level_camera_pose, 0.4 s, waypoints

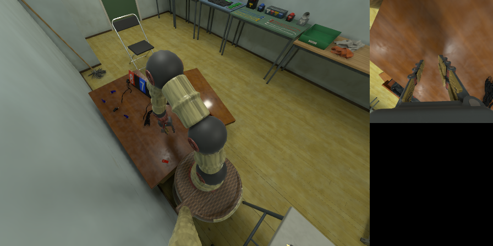R -114 896 450, 15 99 1, -99 15 0, 41. Base. Camera 1070, 0 86 51, 100 0 0
R471724362515599501401515500041 B500500500

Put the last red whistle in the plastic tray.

R463723331522598496429513431041
